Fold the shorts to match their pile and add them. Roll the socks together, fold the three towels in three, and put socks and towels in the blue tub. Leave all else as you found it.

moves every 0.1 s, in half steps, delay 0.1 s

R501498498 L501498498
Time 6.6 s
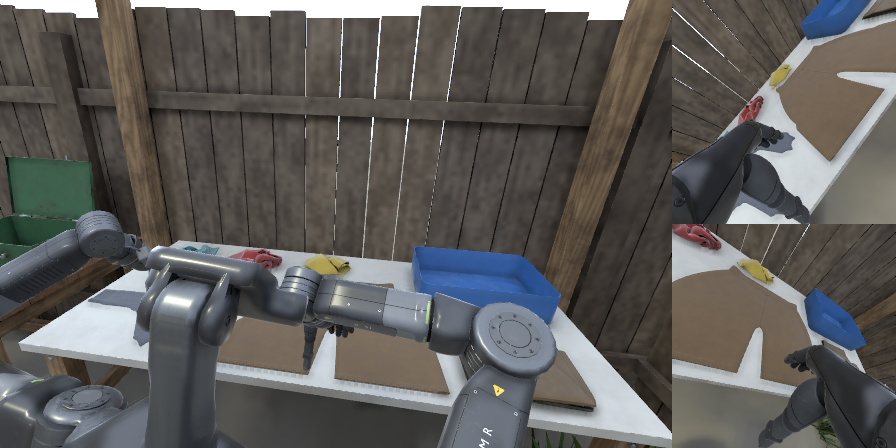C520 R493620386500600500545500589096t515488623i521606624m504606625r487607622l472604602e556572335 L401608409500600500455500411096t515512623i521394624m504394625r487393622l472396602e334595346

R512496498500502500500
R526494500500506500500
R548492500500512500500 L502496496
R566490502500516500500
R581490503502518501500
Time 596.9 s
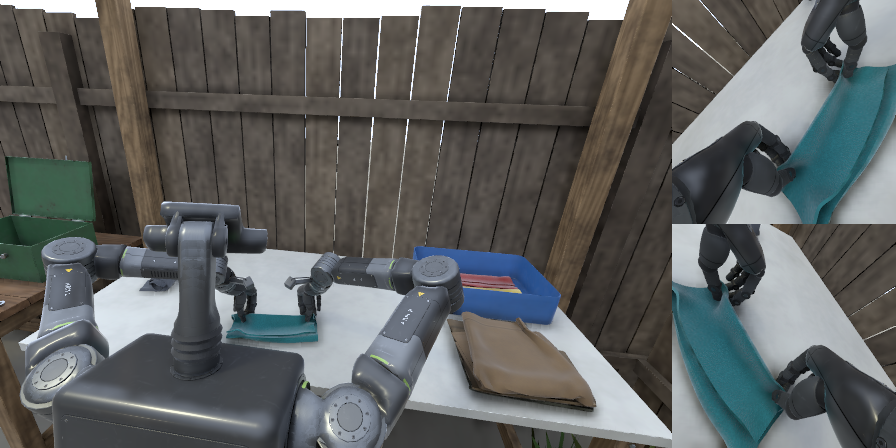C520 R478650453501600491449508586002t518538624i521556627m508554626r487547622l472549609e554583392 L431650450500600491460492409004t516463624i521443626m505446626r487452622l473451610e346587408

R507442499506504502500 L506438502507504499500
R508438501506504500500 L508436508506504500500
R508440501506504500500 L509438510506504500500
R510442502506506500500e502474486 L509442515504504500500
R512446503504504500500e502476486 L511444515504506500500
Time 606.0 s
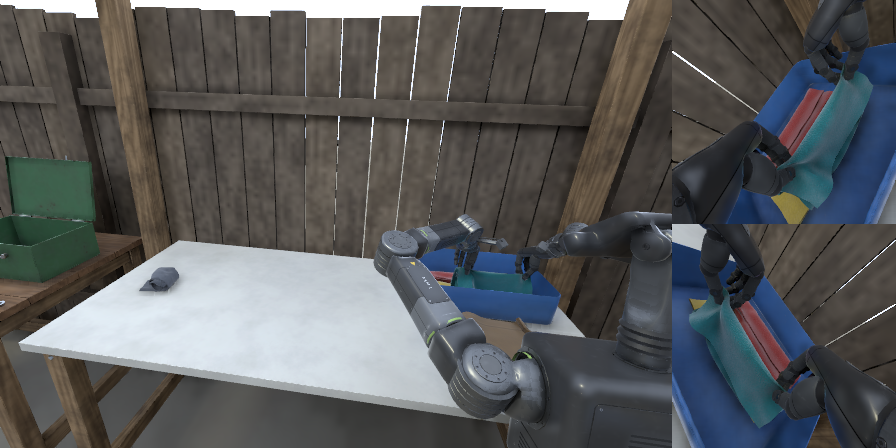C520 R663630490501600507466494594002t518538624i521556627m509554627r487547622l472549609e720580403 L616630496501600507444506417004t517463624i520443626m505446627r487452622l473451610e536585429

R505526539503500499500 L504528538
R506528542503500499500 L505526541504502500500
R505526539504500500500 L505526539
R505526535 L504526536
R506528533 L504528532503498499500
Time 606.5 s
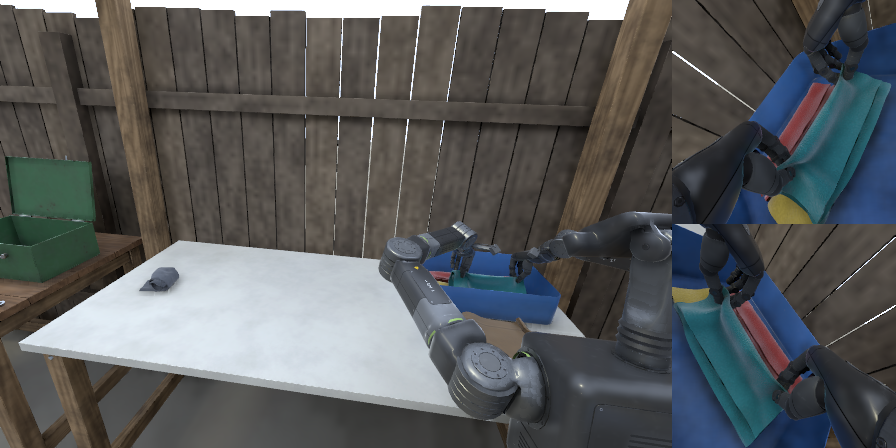C520 R664638500501600509466492594002t518538624i521556627m509554627r487547622l472549609e715585408 L617638506501600509443508418004t517463624i520443626m505446627r487452622l473451610e542591432

R504528532503500499500 L504528532e527518509
R505528530 L503528529
R504524526 L503524525502500501500
R505520519 L503522519
R501516513 L500514515
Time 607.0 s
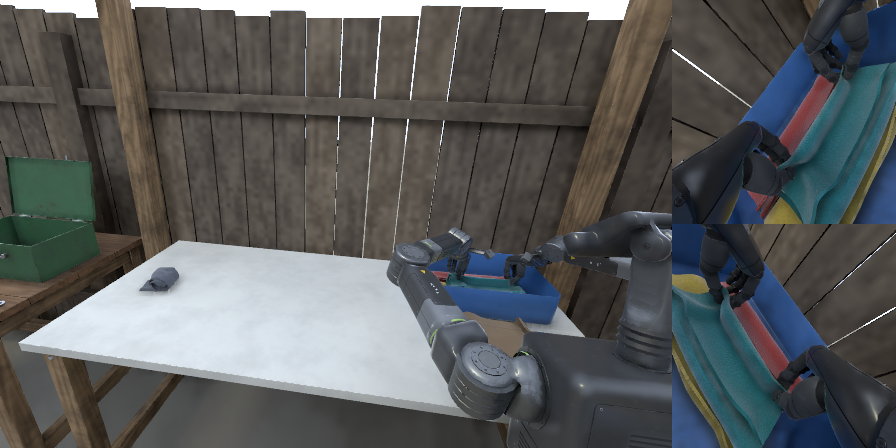C520 R665645508502600510466491594002t518538624i521556627m509554627r487547622l472549609e711591412 L619646514501600510444509418004t517463624i520443626m505445627r487452622l473451610e548596435

R501508507 L500508506
hold
hold
hold
Rt501529486i498480491m496488493r500503500l499503501 L498496499t501477490i500514494m500508495r500497500l499497500
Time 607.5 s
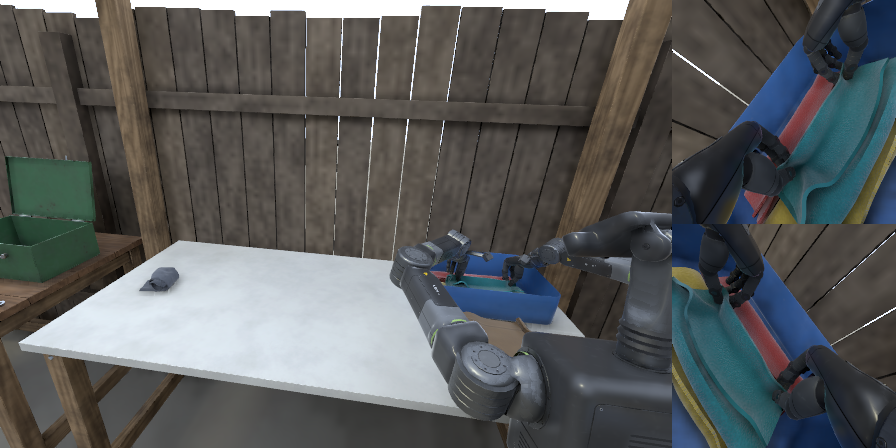C520 R665647510502599510466491594002t518538624i521556627m509554627r487547622l472549609e710593413 L619647516501599510444509418004t517463624i520443626m504445627r487452622l473451610e549597435

R501496498502500501500t499508497i500498498m496502498r499514502l497514503 L500496500t499495497i500499498m499494498r499486501l496487502
R500496500t497482501i499517500m497516499r498529501l498527502 L500496500t498518501i500484500m500483499r499474502l498472501
R500496500t497473501i496525500m499520499r499529499l501528500 L500496500t498526501i500480500m500480500r500475500l501471499
R498496499t498471500i498520498m500519498r501520498 L500496500t498528500i500478499m500484499r501479498l503480498
R498496499t499478498i498513498m500514499r502509498l502509498 L501496498503500499500t500515499i500488499m500488499l502490498
